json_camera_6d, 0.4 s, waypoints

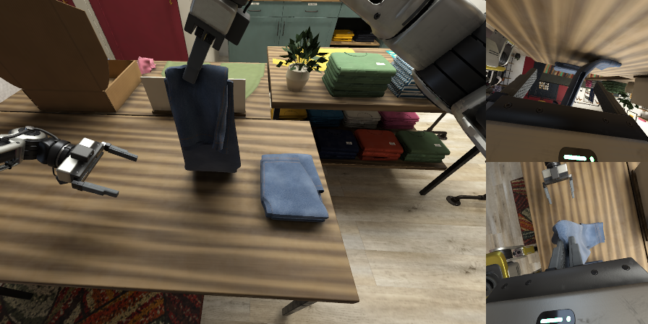R -85 -150 331, -50 55 67, 5 -75 66, 9. L -321 32 535, 87 36 34, 5 -75 66, 110. Base. Head 0 49. Camera 1342, 0 -66 -75
{"right": {"position": [-0.085, -0.150, 0.331], "rotation": [-0.866, -0.363, -0.345, 0.052, -0.749, 0.660], "gripper": 0.009}, "left": {"position": [-0.321, 0.032, 0.535], "rotation": [-0.492, 0.557, 0.669, 0.049, -0.750, 0.660], "gripper": 0.110}, "base": [0.000, 0.000, 0.000], "head": [-0.001, 0.848]}

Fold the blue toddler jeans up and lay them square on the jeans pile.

{"right": {"position": [-0.085, -0.191, 0.285], "rotation": [-0.865, -0.364, -0.346, 0.052, -0.750, 0.660], "gripper": 0.006}, "left": {"position": [-0.316, 0.036, 0.552], "rotation": [-0.494, 0.556, 0.669, 0.049, -0.750, 0.659], "gripper": 0.110}, "base": [0.000, 0.000, 0.000], "head": [0.001, 0.848]}
